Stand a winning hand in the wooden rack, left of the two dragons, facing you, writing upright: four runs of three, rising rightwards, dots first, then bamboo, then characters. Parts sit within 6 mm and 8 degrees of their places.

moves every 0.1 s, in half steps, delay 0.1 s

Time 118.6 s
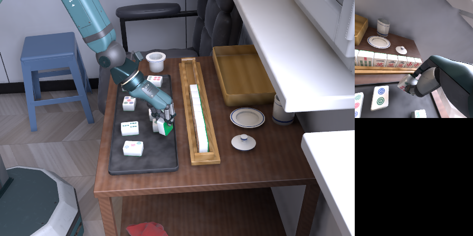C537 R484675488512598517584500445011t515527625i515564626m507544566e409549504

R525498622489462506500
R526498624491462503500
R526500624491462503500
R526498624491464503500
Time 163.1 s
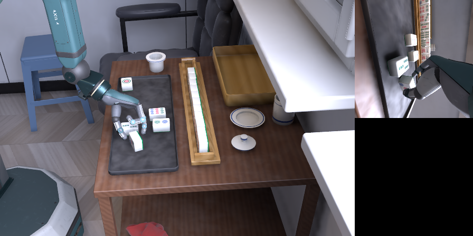C537 R460687487524578443592500538025t515518625i515574626m507543574e411556506

Rt500502500i500499500m500501500
hold
hold
Rt500505500i500495500
hold
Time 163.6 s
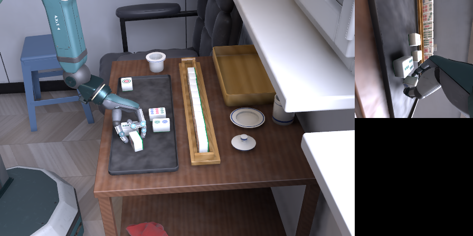C537 R460690487524578443592500538022t515521625i515572626m507544574e412559506

Rt500505500i500494500
Rt500505500i500494500
Rt500504500i500494500
Rt500501500i500498500
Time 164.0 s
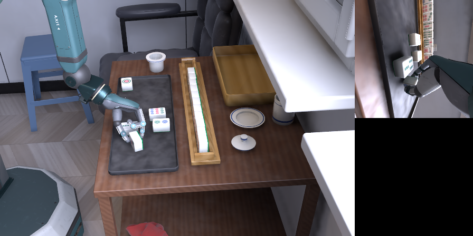C537 R460690487524578443592500538013t515527625i515566626m507544574e412559506

Rt500504499i501495499m500499499
Rt500506498i501494498m500500497
R502498499504504501500t500508498i501492498
R508484497528524507500m500500497
R513470495554548515500t500507499m500500497
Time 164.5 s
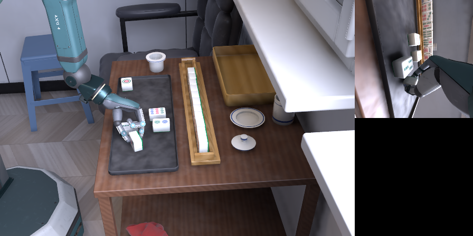C537 R461690487522580445593499536011t515527624i515564626m507544572e412559506

R516466492566564513500m500500497
R514474491565572505500
R513482487560574496500m500500497
R510484486556576489500
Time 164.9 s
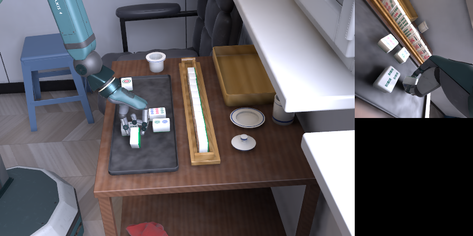C537 R463685487499598482600499490012t515527625i515564626m507544568e409549504

R506488485553578482500
R500492483550578472500
R496498482547576465500
R492504484544572457500
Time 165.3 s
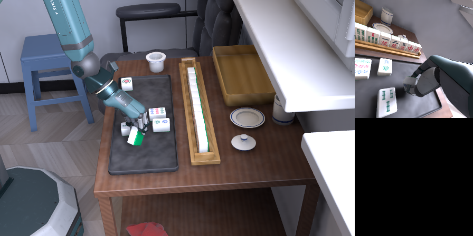C537 R464683485514598517579499439012t515527625i515564626m507544566e407548501

R487510486541564452500
R483514489534552452500
R479514488519532468500
R480514490505510490500
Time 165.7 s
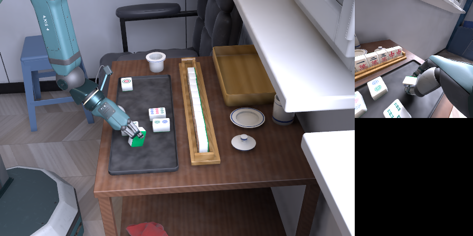C537 R463684483553580528547500412011t515527625i515564626m507544566e408555497

R492510494488484519500
R506502498474462541500
R511496501466448548500
R510496503464442544500
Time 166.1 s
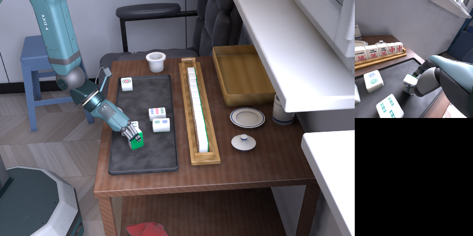C537 R462685482535590525559499420012t516527625i515564626m507544566e407554497

R508496506464440536500
R507498508462438530500
R507498508460436524500
R505494509462438519500
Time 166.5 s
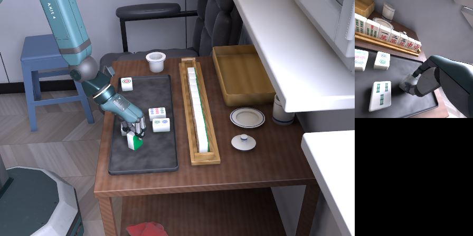C537 R462685482504600507588499453012t515527625i515564626m507544566e407549499

R507468514476460510500
R508442525491482503500
R518446551502490499500
R528470581506490498500
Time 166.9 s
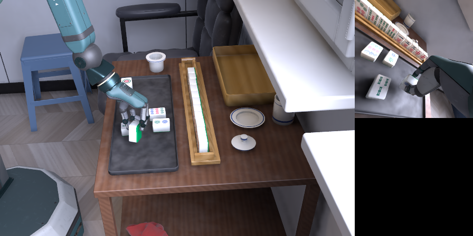C537 R463677485498600492597500476012t515527625i515564626m507544566e407543502

R535490602506488500500
R539498612508486499500
R538498616508486499500
R539500618508486497500
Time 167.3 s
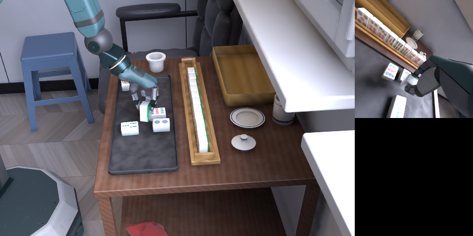C537 R470675506499600497599500485012t515527625i515564626m507544566e409540513

R540500617508486497500
R539500618508486499500
R539498618508488499500
R539498618508488499500t502507498i501494498
